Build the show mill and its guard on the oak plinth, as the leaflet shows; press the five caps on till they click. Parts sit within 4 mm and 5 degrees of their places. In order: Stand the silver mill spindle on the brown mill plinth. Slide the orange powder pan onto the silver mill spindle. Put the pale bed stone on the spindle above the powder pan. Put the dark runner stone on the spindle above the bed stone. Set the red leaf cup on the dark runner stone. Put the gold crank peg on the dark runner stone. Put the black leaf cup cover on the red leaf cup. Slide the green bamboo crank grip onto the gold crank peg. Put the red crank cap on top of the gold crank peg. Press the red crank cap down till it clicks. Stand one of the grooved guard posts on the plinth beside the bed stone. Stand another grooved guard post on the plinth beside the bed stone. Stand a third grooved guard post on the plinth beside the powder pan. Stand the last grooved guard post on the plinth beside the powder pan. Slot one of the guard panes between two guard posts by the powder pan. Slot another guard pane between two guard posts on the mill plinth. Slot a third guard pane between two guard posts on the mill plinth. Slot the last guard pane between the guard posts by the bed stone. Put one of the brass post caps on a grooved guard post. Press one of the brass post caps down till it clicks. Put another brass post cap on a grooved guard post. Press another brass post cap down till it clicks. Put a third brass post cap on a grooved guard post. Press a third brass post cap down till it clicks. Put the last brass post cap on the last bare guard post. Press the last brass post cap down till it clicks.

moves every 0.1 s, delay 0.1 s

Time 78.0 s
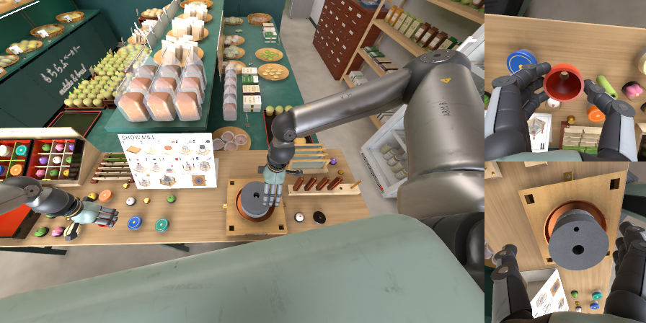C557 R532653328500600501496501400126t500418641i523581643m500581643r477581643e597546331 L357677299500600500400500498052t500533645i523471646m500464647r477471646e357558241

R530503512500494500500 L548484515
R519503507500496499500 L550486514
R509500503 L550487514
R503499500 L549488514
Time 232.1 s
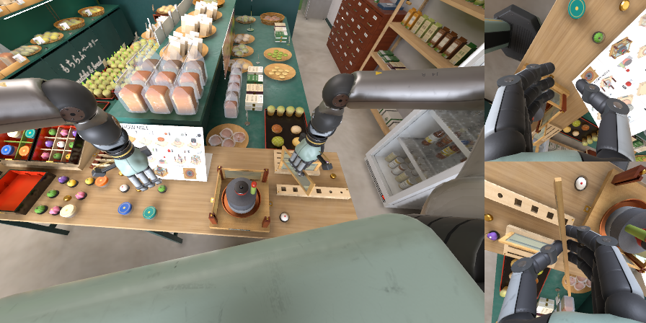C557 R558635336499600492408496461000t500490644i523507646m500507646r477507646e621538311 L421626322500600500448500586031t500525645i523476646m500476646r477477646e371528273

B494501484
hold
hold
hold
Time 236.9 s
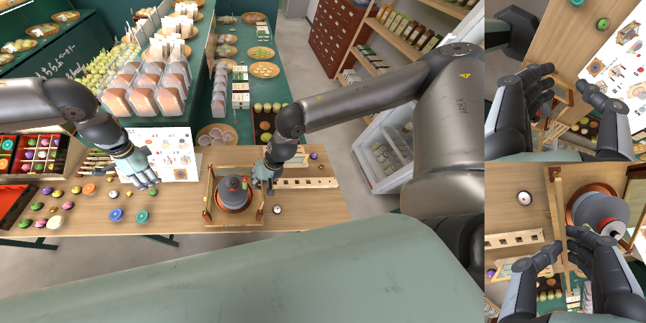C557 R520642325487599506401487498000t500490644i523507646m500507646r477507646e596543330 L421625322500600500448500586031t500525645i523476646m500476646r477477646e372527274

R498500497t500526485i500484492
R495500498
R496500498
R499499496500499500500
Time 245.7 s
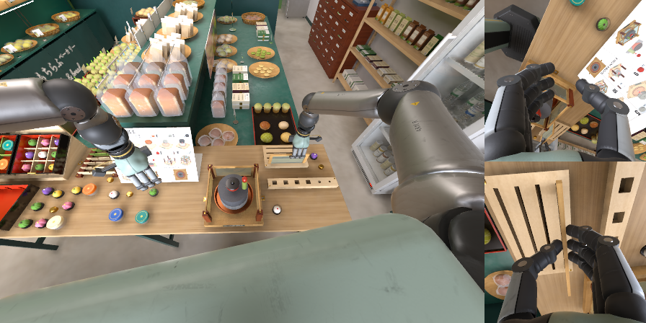C557 R572676382500600492502492400003t500488646i523509647m500509648r477509647e594560331 L421626322500600500448500586031t500525645i523476646m500476646r477477646e371528274

Rt500513494i500494497m500494497r500494497
Rt500523487i500489494m500488494r500488494
Rt500530481i500484492m500483492r500484492
hold
Ri500484493m500483492r500484492
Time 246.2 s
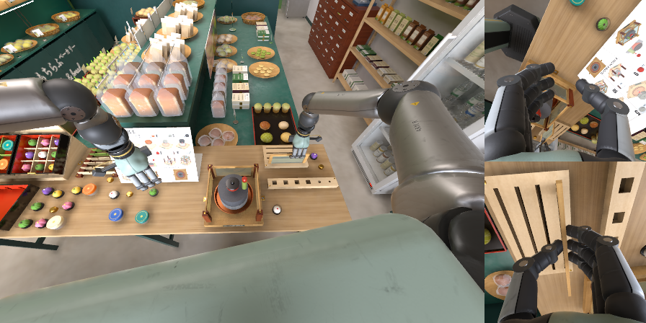C557 R572676382500600492502492400000t500490644i523508646m500508647r477508646e594560331 L421626322500600500448500586031t500525645i523476646m500476646r477477646e371528274

hold
hold
hold
R500487499
R499474498
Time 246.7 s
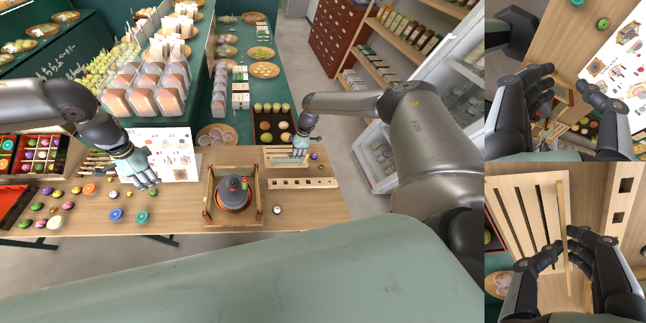C557 R572676382500600492502492400000t500491644i523508646m500508647r477508646e594560331 L421626322500600500448500586031t500525645i523476646m500476646r477477646e371528274

R498463496
R497459490
R493460478
R488465465
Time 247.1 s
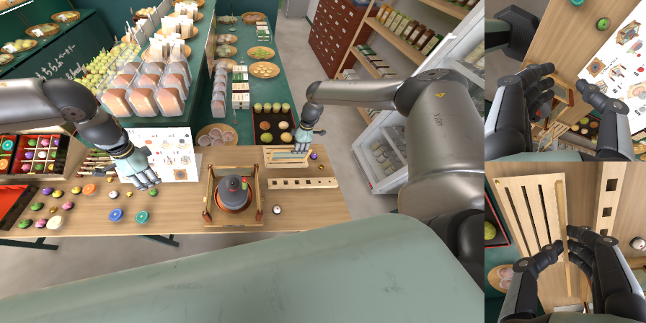C557 R571662380500600492502492400000t500491644i523508646m500508647r477508646e600552328 L421626322500600500448500586031t500525645i523476646m500476646r477477646e371528274

R485471458
R485475455e519487486
R484478455e515489488
R483479454e513491489
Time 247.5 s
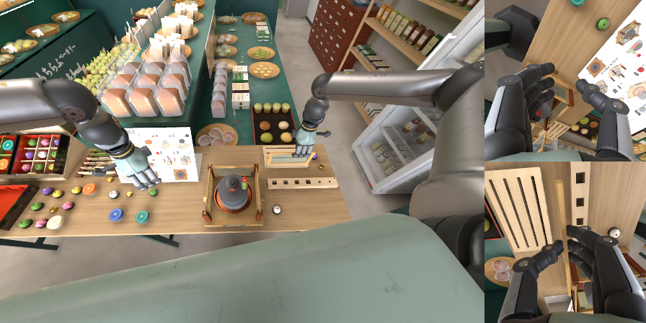C557 R565649364500600493502493400000t500491644i523508646m500508647r477508646e611545321 L421626322500600500448500586031t500525645i523476646m500476646r477477646e371528274

R482480454
R481481454
R478483454
R474485456e493484504
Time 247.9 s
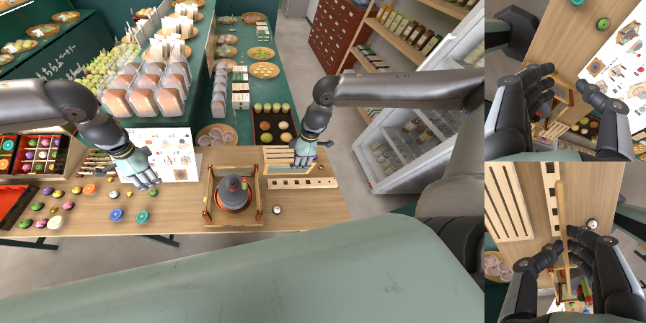C557 R557641344500600492502492400000t500491644i523508646m500508647r477508646e616542317 L421626322500600500448500586031t500525645i523476646m500476646r477477646e371528274

R468489458e482483512
R464492462e475490518
R460495466e467494523
R457497469e460494525
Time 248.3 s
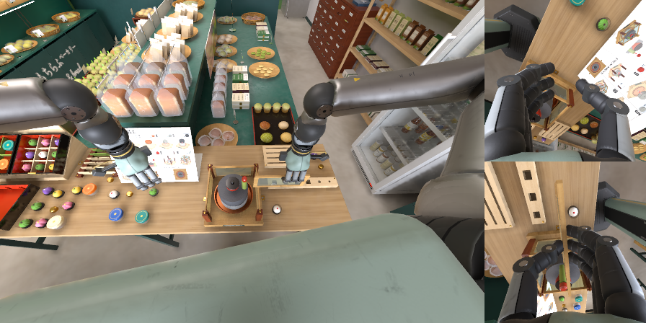C557 R544636326500600492502492400000t500491644i523508646m500508647r477508646e610536321 L421626322500600500448500586031t500525645i523476646m500476646r477477646e371528274

R455498472
R453498475
R453498478
R455498480
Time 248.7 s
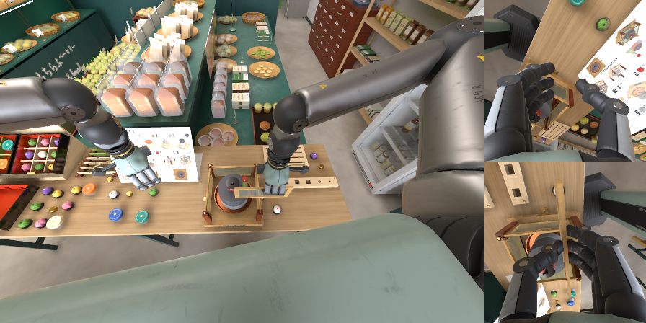C557 R524634314501600492502492400000t500491644i523508646m500508647r477508646e590534332 L421625322500600500448500586031t500525645i523476646m500476646r477477646e371528274

R460500482
R466502484t500527483i500484492m500483491e458501507
R473502487
R479503489
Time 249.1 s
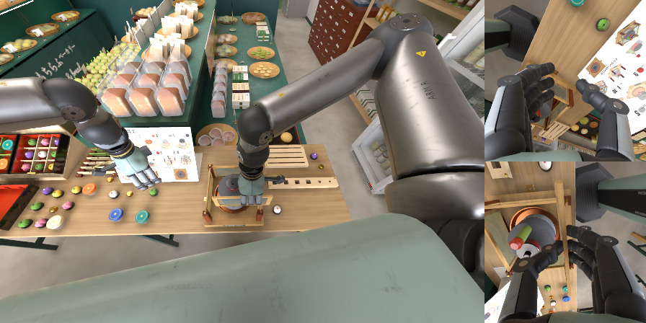C557 R506635306501600492502492400000t500491644i523508646m500508647r477508646e568535337 L421625322500600500448500586031t500525645i523476646m500476646r477477646e372528274

R485503491
R491502493
hold
hold
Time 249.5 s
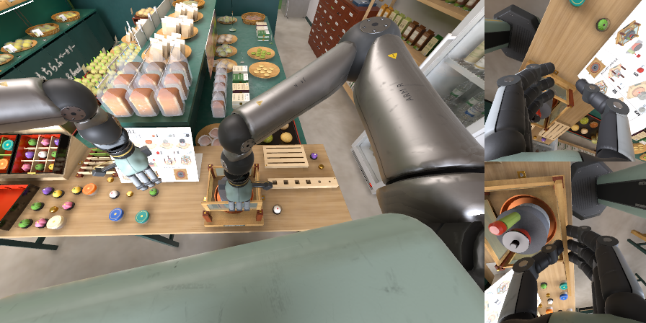C557 R499637303501600492502491400000t500491644i523508646m500508646r477508646e559536338 L421626322500600500448500586031t500525645i523476646m500476646r477477646e372528274

R502499499
hold
hold
hold
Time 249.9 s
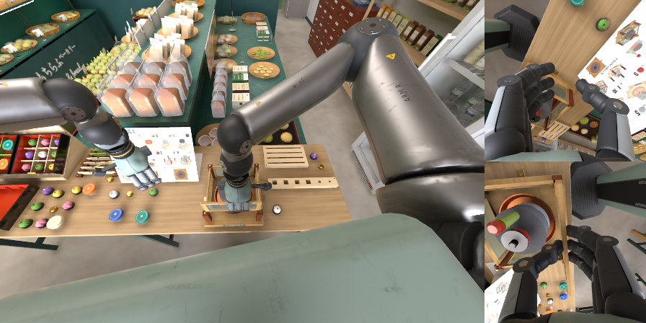C557 R498637302500600491502491400000t500491644i523508646m500508646r477508646e558537338 L421626322500600500448500586031t500525645i523476646m500476646r477477646e372528274

hold
R502500500
hold
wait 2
R501503500498500503500
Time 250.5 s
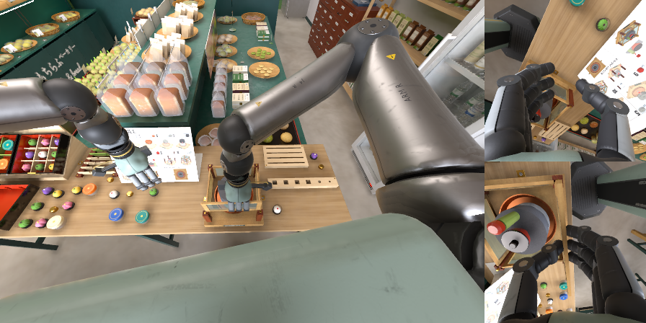C557 R498637303500600491502491400000t500491644i523508646m500508646r477508646e559537338 L421626322500600500448500586031t500525645i523476646m500476646r477477646e372528274

R500507501496500506500
R501508501
R502507500
R501503499500500501500
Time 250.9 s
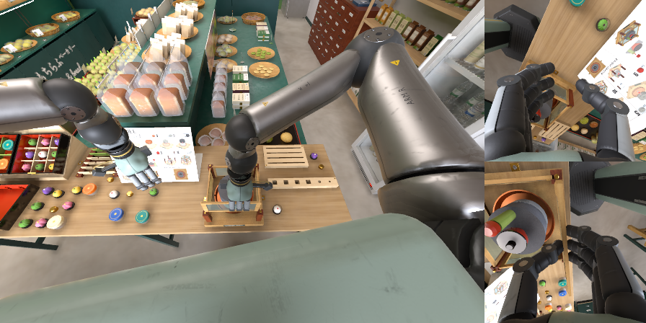C557 R498639303495599488503488401000t500491644i523508646m500508646r477508646e564540339 L421626322500600500448500586031t500525645i523476646m500476646r477477646e372528274

R500500498
hold
hold
hold
